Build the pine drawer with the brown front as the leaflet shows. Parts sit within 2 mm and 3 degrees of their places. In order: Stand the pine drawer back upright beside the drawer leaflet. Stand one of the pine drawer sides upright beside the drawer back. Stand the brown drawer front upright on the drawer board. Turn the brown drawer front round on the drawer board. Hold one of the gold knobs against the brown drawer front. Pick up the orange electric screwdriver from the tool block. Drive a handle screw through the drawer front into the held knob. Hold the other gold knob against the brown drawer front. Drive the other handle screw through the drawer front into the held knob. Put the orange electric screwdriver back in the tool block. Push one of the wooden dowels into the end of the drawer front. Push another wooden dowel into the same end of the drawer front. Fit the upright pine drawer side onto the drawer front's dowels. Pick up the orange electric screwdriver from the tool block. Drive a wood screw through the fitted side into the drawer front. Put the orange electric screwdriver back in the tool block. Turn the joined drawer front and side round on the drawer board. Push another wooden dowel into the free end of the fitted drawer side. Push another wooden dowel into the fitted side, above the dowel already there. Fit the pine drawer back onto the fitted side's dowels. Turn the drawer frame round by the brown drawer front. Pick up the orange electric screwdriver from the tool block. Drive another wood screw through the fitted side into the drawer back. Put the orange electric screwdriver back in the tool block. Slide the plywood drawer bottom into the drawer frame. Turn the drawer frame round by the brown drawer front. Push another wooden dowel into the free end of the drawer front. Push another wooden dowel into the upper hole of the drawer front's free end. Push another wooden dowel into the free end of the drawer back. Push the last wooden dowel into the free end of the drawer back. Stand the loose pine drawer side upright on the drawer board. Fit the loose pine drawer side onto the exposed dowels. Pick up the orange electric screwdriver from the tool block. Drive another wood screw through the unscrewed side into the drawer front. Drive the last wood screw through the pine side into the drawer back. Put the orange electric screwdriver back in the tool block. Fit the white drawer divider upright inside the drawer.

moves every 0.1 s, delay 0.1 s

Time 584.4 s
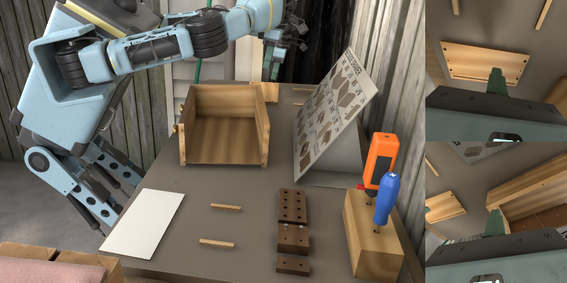C527 R545584536484599505473500404000e498547483 L562614604485599504473500404000e503562638

B504535514
B504533513
B504531513
B504528512
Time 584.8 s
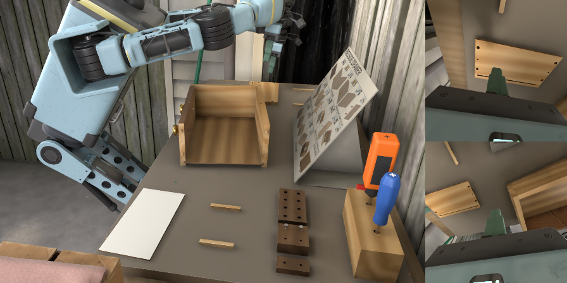C527 R548584557484599504477500403000e503547502 L562614626485599504477500403000e501562657

B503524510
R500500499 B502520508
B502517507
B502513505
